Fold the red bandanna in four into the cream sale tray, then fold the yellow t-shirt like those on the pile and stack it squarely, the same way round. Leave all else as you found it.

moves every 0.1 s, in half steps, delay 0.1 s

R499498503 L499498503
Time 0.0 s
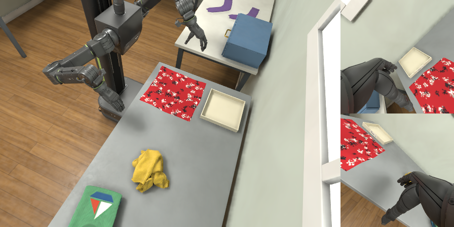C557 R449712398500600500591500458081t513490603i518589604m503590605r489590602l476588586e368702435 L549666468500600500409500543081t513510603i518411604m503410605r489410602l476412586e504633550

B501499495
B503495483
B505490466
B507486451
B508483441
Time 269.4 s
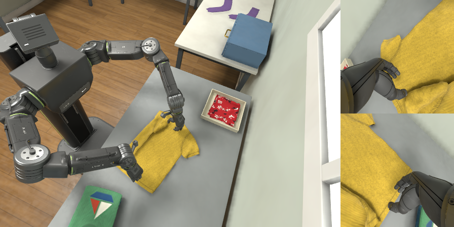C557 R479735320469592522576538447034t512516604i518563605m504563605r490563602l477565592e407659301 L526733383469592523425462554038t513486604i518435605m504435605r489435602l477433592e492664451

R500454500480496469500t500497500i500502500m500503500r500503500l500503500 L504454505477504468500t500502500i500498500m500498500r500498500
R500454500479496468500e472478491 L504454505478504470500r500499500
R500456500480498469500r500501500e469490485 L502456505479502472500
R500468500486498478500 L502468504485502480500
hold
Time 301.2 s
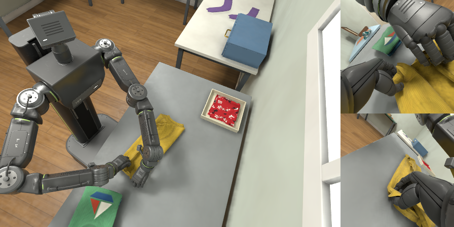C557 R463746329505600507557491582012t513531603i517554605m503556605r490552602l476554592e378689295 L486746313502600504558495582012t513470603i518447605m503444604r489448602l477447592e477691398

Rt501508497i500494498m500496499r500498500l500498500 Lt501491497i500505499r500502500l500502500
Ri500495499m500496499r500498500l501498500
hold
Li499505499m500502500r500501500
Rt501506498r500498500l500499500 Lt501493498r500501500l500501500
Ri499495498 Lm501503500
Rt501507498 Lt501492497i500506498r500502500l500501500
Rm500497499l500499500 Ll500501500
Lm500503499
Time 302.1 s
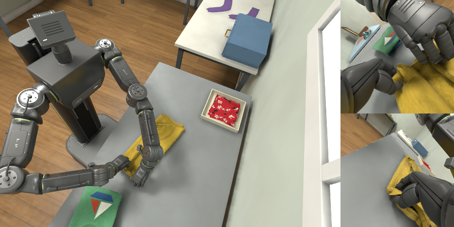C557 R463746329505600507557491582003t513535602i517551604m503552604r489549602l477550592e378689295 L486746313502600504558495582005t513466602i518449605m504448605r489452602l477450592e477691398

hold
hold
Ll500501500
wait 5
L498498505t501491497
Ri500494499
hold
Ri500494498 L498500505r500501500
Rt501508498i500494498m501497500r500498500l500499500 Li500507498
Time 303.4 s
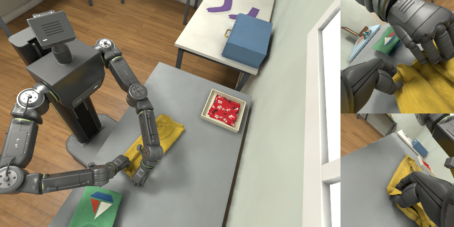C557 R463746329505600507557491582003t513535602i517550605m503551604r489549602l477549592e378689295 L486746313502600504557495582005t513466603i518449605m504448605r489452602l477451592e477692398

Lm500503499
Rt501508497
Rt501508497i500493498m500496499r500498500l500499500
R500496504 L501492508498500501500
R505482511498500501500e508486499 L504480514
R509470516497500503500i500492498l500499500 L508468518496500502500
R512460521495500504500t501509497m500496499r500499499 L510460522495500502500
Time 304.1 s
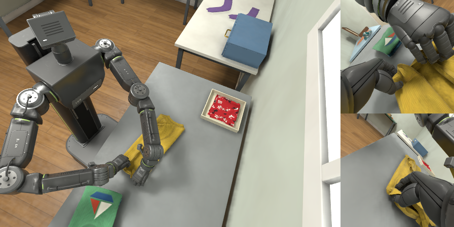C557 R463745330505600507557492582002t513535603i518551605m503550605r489546603l477548592e378689295 L486744313502600503558496582005t514466603i518449605m503448605r489453602l477451592e479691400

R512458523495500504500 L512458523
R510458524495500502500i499492497r500498500l500499500 L512456523495500504500
R509464520495500502500t501510496m500495498 L509462520e523482523
R506476513l500499500 L505476515e514486518
L502488510498500501500
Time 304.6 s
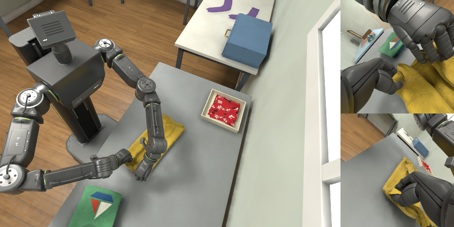C557 R466737333502600503558496582002t514535603i518550605m503550605r489545603l477546592e382685294 L489736317500600500558500582005t514466603i518449605m503448605r489453602l477451592e487689406

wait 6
R500498504
hold
hold
hold
R503482516498500501500 L509482511496500502500
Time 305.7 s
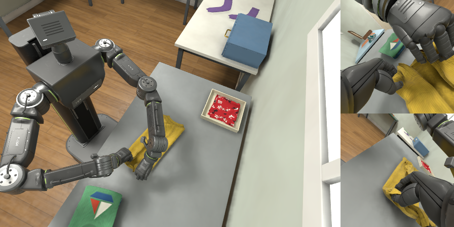C557 R466736334502600503557497582002t513535603i518550605m503549605r489545603l477546592e382684294 L489736318500600500558500582005t514466603i518449605m503448605r489453602l477451592e488687407

R507466530496500502500 L520466520495500504500
R511454541493500503500 L530452528493500505500
R513450545493500505500 L534450533492500506500l500501500
R516452546493500505500 L534452537492500506500
R518454547493500505500 L533454540490500507500i499507498
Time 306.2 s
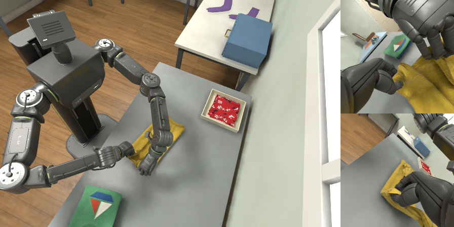C557 R468729340500600499557501582002t513535603i518550605m503549605r489545603l477546592e386681295 L494729321497600496558505582005t514466603i518449605m503448605r489453602l477451592e492686412

R524456549492500506500e554468513 L534456542490500507500
R526458550490500507500e560464517 L535456546490500507500
R528460553490500507500 L536460547492500506500t500491497e525492548
R530464552492500506500 L535462550492500506500m500503499r500501500e525490548
R531470554492500506500 L536468552490500507500
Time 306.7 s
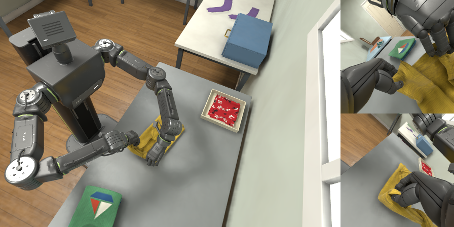C557 R473721348496600494557507582002t513535603i518550605m503549605r489545603l477546592e397674297 L500721329493599490557512581004t515466603i518449605m504448605r489453602l477452592e499685422

R531474556492500506500 L537474554490500507500m500504499
R532480558490500507500 L537480554490500507500
R535484559490500507500 L538484556490500507500
R537488558490500507500t501511496 L538486557490500507500
R537490558490500507500 L538490557490500507500t499491496i499508497
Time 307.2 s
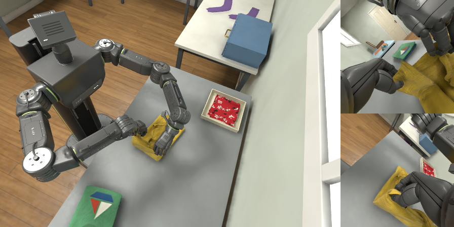C557 R480716360491599487557516581002t513535603i517550605m503549605r489546603l477546592e410669303 L508715340488598482556521580004t515466603i518449605m503449605r489454602l477452592e504685433

R535492559490500507500 L538494557490500507500
R535496559490500507500e562482551 L538496557490500507500
R535502559492500506500e562482556 L538502557491500509500
R536508556492500506500e561488558 L538508557491500509500
R536514556492500506500 L538514556490500507500
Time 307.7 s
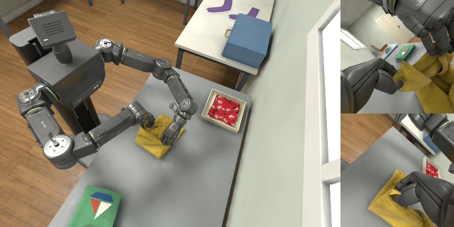C557 R488715371486597480556525579002t513535603i517550605m503549605r489546603l477546592e424665313 L516715351483595476555530578004t515465603i517449605m503449605r489454602l477452592e506688444

R534518557490500507500 L538520556490500507500
R533522555490500507500 L537522554490500507500e500516535
R533524555490500507500 L537524554490498507500
R532526554492500506500 L534526553492498506500
R530528552492500506500 L533528551492500506500
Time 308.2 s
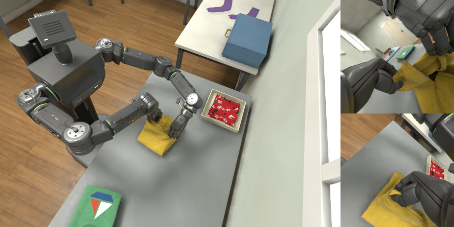C557 R496719382481594473554534577002t513535603i517550605m503549605r489546603l477546592e435664326 L524719362478592469553538575004t515465602i517449605m503449605r489454602l477452592e507692452

R529532551493500503500 L533530549490500507500
R528534549493500503500 L532534547490500507500
R530538548491500504500 L532538547490500507500
R527540547492500506500 L531540545490500507500
R527540547492500506500 L528542544492500506500
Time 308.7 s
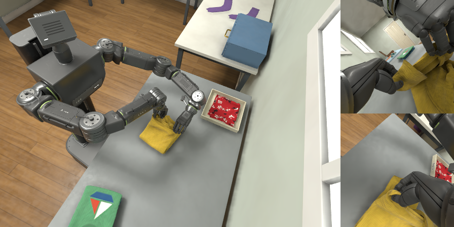C557 R503725391477592467553540575002t513534603i517549605m503549605r489546603l477546592e444668340 L531725372474589462551546572004t515465602i517449605m503449605r489454602l477452592e506697457

R526542545493500505500i500492498 L527542543492500506500e497512497
R525544541493500503500 L524544540492500506500e502494495
R521544539493500503500e518544575 L525542537493500505500e504476489
R515532528r501498499l500499500 L518530527e507474486
Rt502512495i499492497 L512516517498498501500e504482489
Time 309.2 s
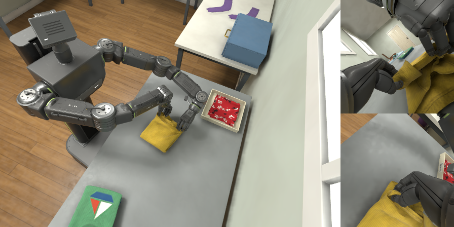C557 R508733399474589462551546573002t513534604i518549605m503549605r489546603l477546592e449674355 L536733380470585458550552569004t515465602i517449605m503449605r489453602l477452592e506698458

hold
hold
hold
hold
hold
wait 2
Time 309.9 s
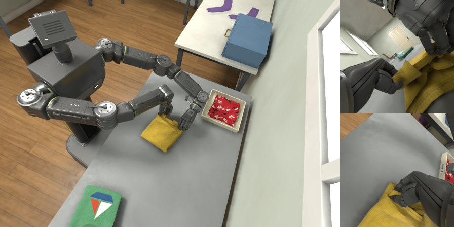C557 R510735401473588461551547572002t513534604i517549605m503548605r490545603l477545592e450677359 L538736382469585457549553569004t515465602i517449605m503449605r489453602l477452592e506696458

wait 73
R498502501505500498500 L499500503502500499500
R500506504510500493500 L501502506503500497500
R501506506516500491500 L501504508505500496500
R501506508517500488500 L504504509507500495500
R503506507519500487500 L504506509507500495500
R503506507517500488500 L502506510507500495500i500508498
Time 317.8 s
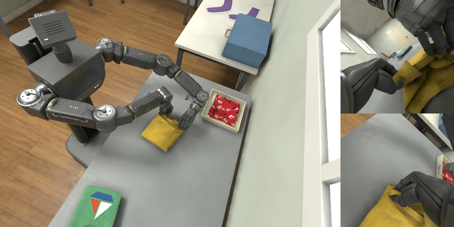C557 R511736402478592468553539575002t513534604i517549605m503548605r490545603l477545592e449678355 L538737383471586459550550571004t515465602i517449605m503449605r489453602l477452592e507696458

R504508509512500493500t501507497i500495498m500498499r500501500l500503500 L503506512t499496499i500505499m500501499r500498500l499498500
R503506512t501500500i500499499m501500500r500504500l500505500 L505506511t498503501i500501500m500499500r500495500l500495500e500490491
R506506513504500498500t500489501i500507500m500508500r500512500l500511500 L505506511t498514502i500493500m500492500r500491499l500492500e501486488
R506504513t500484501i500512500m500512500r500515500l500513500 L505506511502500499500t498519501i500488500m500488500r500488500l500489500e502484486
Rt500483500i500513500m500511500r500512499l500510500 Lt499518500i500487499m500490500e501488488
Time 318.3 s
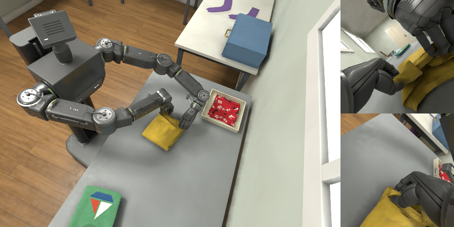C557 R512738405482595474555532578010t512529604i517552605m503552605r490553603l476552592e449680354 L540738386472588461551548572015t513473604i518446605m503445605r489447602l477446592e507694458

R500500504502500499500t500491500i500507500m500506500r500505499l500508500 L500502504502500499500t500509500i500493500m500495500r500492500l500492500
R501502508507500495500t500498500i500502500 L501500508507500495500t500502500i500498500l500494500
R506504513513500490500i500499500 L506500515511500491500i500501500
R509504516519500487500 L509500520515500489500i500501500
R510502517520500485500 L512500521517500488500
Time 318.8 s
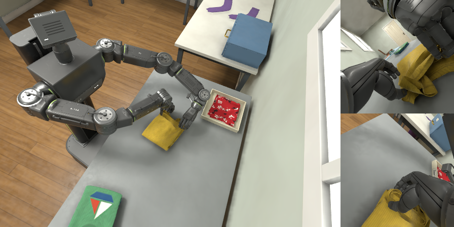C557 R514739407485596478556526579030t512518604i517561605m503561605r490561602l476562592e449682355 L542739388475590465552543574035t513485604i518437605m503437605r489437602l477435592e507692458

R512502517521500484500 L512500521519500487500
R511500519521500484500 L512498521519500487500
R511500519520502487500 L512496521519500487500
R511498519520504487500 L512496521519498487500
R512498521520506487500 L510494522519500487500
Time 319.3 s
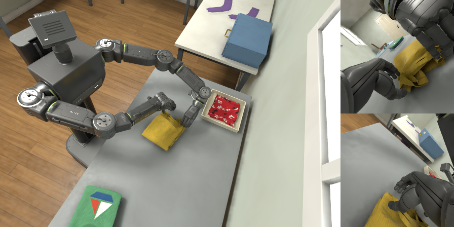C557 R517740412495600493558509581030t512518604i517560605m503561605r490561602l476562592e448686351 L545740393483596476555529578035t513484604i518437605m503437605r489437602l477435592e508688460

R511490519518506486500 L509488520518500486500
R506468515515504489500 L506466515519500487500
R501444508511502491500t500498500i500502500m500502500r500503500l501503500 L501442508517500488500t500502500i500498500m500498500r500498500l500498500
R496430500508500494500 L496430500515500489500
R490432491505498496500t500497500i500503500m500503500r500503500 L489432490513500490500t500503500i500497500m500497500r500497500l500497500
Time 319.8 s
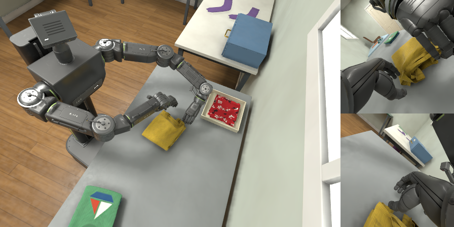C557 R520736415502600503560496580030t512518604i517561605m503561605r490561602l477563592e447687349 L547735396491599487557515581035t513485604i518437605m503437605r489437602l477435592e508682462

R481438476504496498500t500495500i500505500m500505500r500505500l500504500 L480438474513500490500t500503500i500497500m500496500r500496500l500497499
R471446458502496499500t500497500i500503500m500502500r500502500l500502500 L470446456512500493500m500498500
R456454441500496500500t500493500i500507500m500507500r500507500l500507500 L457454436512500493500t500505500i500495500m500495500r500495500l500496500
R450462430500496500500r500505500e466478423 L450462426510500493500l500498500
R459474446e472484442 L460474443507500495500m500497500l500498500
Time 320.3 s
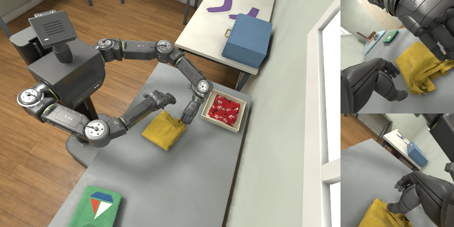C557 R515723408504600505558493581044t512511604i517568605m503568605r490568602l477570592e444682340 L543723389498600498557503582046t512490604i518431605m503431605r489431602l477429592e508674461

R475486467 L475486467l500499500
hold
Ll500499500
hold
hold
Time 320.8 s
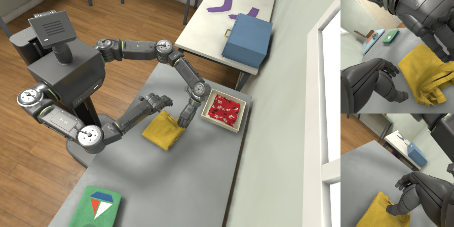C557 R511720403504600505558493581049t512509604i517570605m503571605r490571602l477573592e441680332 L539720383500600500557500582050t512492604i518429605m503429605r489429602l477427592e508672458

hold
hold
R495498498 L497496497
R494498496 L496496495
hold
L495498498
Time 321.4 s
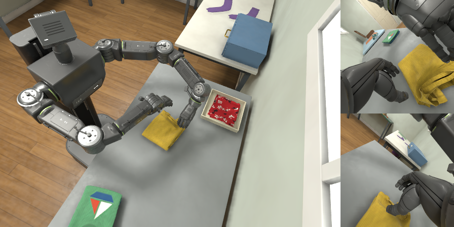C557 R511720403504600505558493581049t512509604i517570605m503571605r490571602l477573592e440680332 L539720383500600499557501582050t512492604i518429605m503429605r489429602l477427592e508672458

hold
hold
R494500496m500499500 L494500496502500499500
R483506477503500497500m500500501 L479506477505500496500r500499500
R468514453507500495500 L463512455508500494500
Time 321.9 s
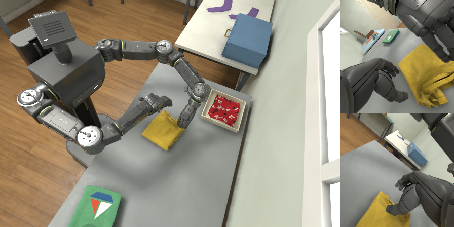C557 R511720402504600505558493581049t512509604i517570605m503571605r490571602l477573592e440680332 L539720383500600500557500582050t512492604i518429605m503429605r489429602l477427592e508672458

R456518434510500493500 L449516439510500493500e497488458
R450520426512500493500t500499500i500501500m500500499r500501500 L444518433512500493500t500501500i500499500m500499500l500499500
R450522426512500493500 L442520432511500491500
R451522428510500493500 L442520432511500491500
R451522428510498493500m500501500 L442520432511500491500
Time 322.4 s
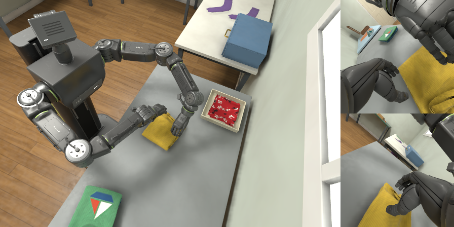C557 R503724390509599512557485581050t512508604i517571605m503571605r490571602l477573592e430686318 L530724372504600507557492581051t512492604i518429605m503429605r489429602l477426592e508670450

R450520426510498493500l500501500e427530445 L442522432512500493500r500499500
R450522426510500493500e422528447 L442522432512500493500
R452520431510500493500 L446520436509500491500
R465516450 L460512454506500493500
L477506477
